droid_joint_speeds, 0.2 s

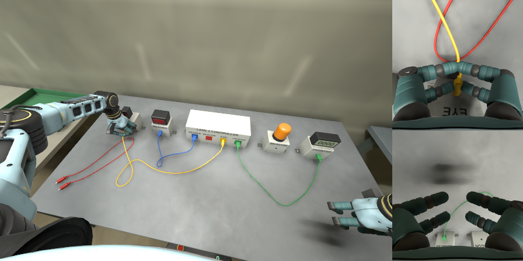R joints 63 108 -83 136 82 -72 -60, 283 -388 142, 0 0 -100, 0 100 0, 24, tips 19 -20 109, 19 20 109, -19 20 109, -19 -20 109. L joints 76 54 -104 56 98 -65 -80, 519 464 32, -1 0 -100, -15 99 0, 0, tips 19 5 108, 19 -6 108, -19 -11 108, -19 11 108. Torso joints 793. Base. Head 12 50. Camera 126 15 638, 62 13 -77, 20 -98 0

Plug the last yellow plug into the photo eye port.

[0.00, 0.00, 0.00, 0.00, 0.00, 0.00, 0.00, 0.79, 0.000, 0.000, 0.000, 0.000, 0.000, 0.000, 0.000, 0.000, 0.000, 0.000, 0.000, 0.000, 0.00, -0.05, 0.01, -0.08, 0.02, -0.02, -0.03, 1.00, 0.000, 0.000, 0.000, 0.000, 0.000, 0.000, 0.000, 0.000, 0.000, 0.000, 0.000, 0.000, 0.000, 0.000, 0.000, 0.00, 0.00, 0.00]
